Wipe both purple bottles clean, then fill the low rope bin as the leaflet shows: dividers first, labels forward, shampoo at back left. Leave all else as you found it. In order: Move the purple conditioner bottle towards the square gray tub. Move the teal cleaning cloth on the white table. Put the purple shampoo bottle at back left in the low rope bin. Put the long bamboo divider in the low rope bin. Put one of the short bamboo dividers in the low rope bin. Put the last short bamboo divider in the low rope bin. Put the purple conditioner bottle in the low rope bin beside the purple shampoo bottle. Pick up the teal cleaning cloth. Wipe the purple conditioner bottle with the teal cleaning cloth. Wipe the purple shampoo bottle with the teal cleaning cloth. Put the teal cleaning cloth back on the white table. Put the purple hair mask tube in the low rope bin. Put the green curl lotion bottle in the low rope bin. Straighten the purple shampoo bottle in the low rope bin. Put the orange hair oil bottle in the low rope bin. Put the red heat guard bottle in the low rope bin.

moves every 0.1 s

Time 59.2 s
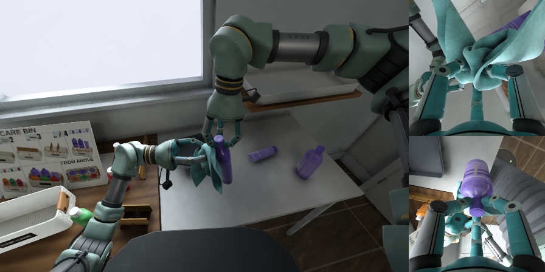C546 R506586328495599488501488401020t500483645i515509645m483509648e578529319 L496603327600493497507600500011t500514643i515492646m492496646e420634267 E497546

R498498499500479501500 L504560499e516511482
R498498498500479500500 L505563498e517510484
R499498498500479500500 L504564499e516508488
R499498498500479500500 L502563499e515506492
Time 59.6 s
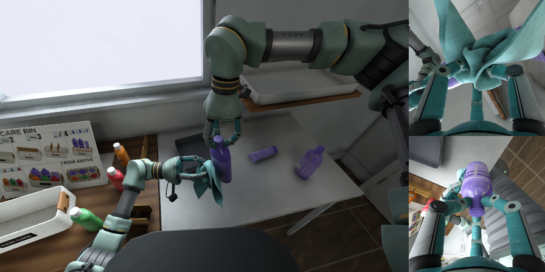C546 R506586328498599487526488404020t500483645i515509645m483509648e575527319 L498625328600492496508600500011t500514643i515492646m492496646e425638261 E497546

R499498499500479501500 L499555499
R499497499500479501500 L498518499
R499497499500479500500 L498477498
R500498498500479500500 L497447498
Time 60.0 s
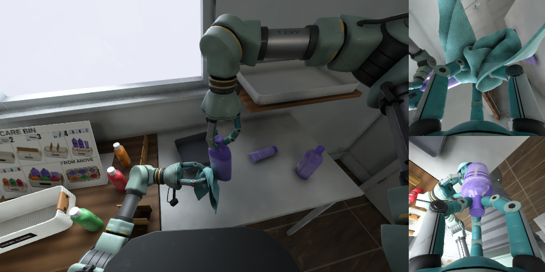C546 R505586328502599487551488415020t500483645i515509645m483509647e573525319 L497629327600492497508600500011t500514643i515492646m492496646e427638259 E497546

R500498498500479500500 L495438498
R499498498500479500500 L494436499e485490516
R499498498500479500500 L495436499e487489520
R499499498500479500500 L498436499e490487523
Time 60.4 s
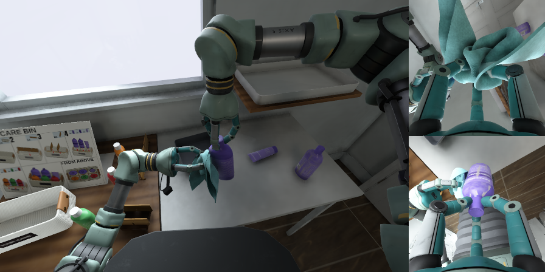C546 R506586328505599488571488431020t500482645i515509645m483509647e571523319 L495607328600493497507600500011t500514643i515492646m492496646e421635264 E497546

R500499498500479500500 L501443498e492487523
R499498498500479501500 L502479498e499495510
R498498497500479501500 L501520499e506505494
R498499497499479501500 L503550499e514512483
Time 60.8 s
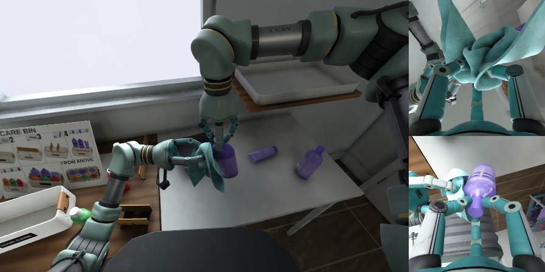C546 R506586328509599490586488451020t500482645i514509644m481508647e569521319 L494603328600493497507600500011t500514643i515492646m492496646e418633267 E497546

R498498497499478501500 L505561499e518512482
R499497498500479501500 L508563498
R499497498500479500500t500524486i474483481m534485475 L508563498
R500498498500479500500 L507563498
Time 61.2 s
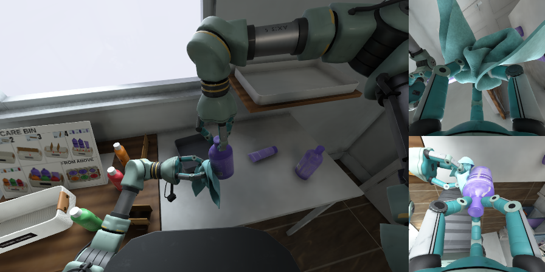C546 R505586327511599492596487476020t500482645i515508644m482509647e568520319 L497625328600492496508600500011t500514643i515492646m492496646e424637261 E497546

R500498498500480500500 L504558498
R500498498500486501500i472484480m532483476 L502540499
hold
Rt500525486i470485479m530482478 L501504499
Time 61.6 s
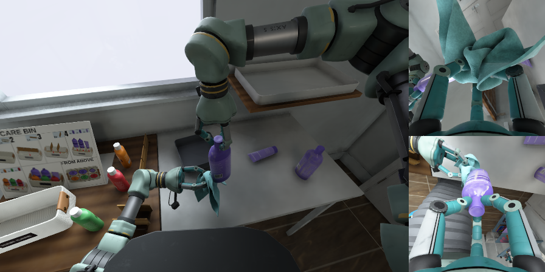C546 R505586327512599494599488491020t500482645i516507645m484510646e567518318 L497639328600492496508600500011t500514643i515492646m492496646e428638260 E497546

hold
hold
hold
hold
